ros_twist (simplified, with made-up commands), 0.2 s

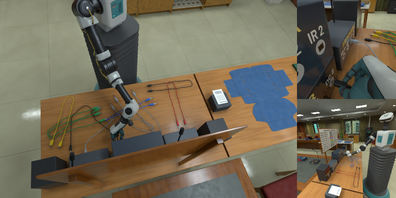R 575 -455 54, 53 -31 -79, -51 -86 0, 2, tips 16 35 123, 16 59 124, 6 45 63, -10 43 55, -22 42 50. Base. Camera 845 -591 1231, -27 37 -89, 70 71 8

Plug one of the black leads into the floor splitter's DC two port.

twist: {linear: {x: 0.003, y: 0.000, z: 0.001}, angular: {x: 0.00, y: 0.00, z: 0.00}}
gripper: {position: 0.000}
thumb: {thumb_x: 0.001, thumb_y: 0.034, thumb_z: -0.023}
index: {index_x: 0.004, index_y: -0.033, index_z: -0.023}
middle: {middle_x: 0.000, middle_y: 0.000, middle_z: 0.000}
ring: {ring_x: 0.000, ring_y: 0.000, ring_z: 0.000}
little: {little_x: 0.000, little_y: 0.000, little_z: 0.000}
cmd_vel: {linear: {x: 0.000, y: 0.000}, angular: {z: 0.00}}
